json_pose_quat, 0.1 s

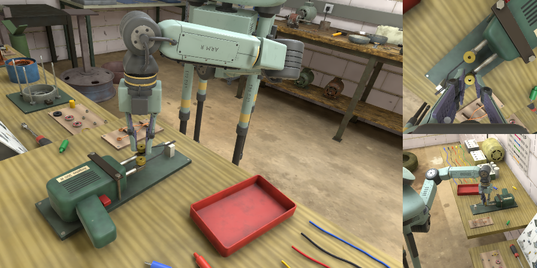R 721 -30 970, 0 0 -100, 44 -90 0, 19. Camera 1180 225 1336, -82 -21 -53, -31 95 11
{"arm": {"position": [0.721, -0.030, 0.970], "rotation": [0.002, 0.974, 0.225, 0.001], "gripper": 0.019}}

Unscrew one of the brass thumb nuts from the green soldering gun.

{"arm": {"position": [0.721, -0.031, 0.970], "rotation": [0.001, 0.886, 0.464, 0.001], "gripper": 0.012}}
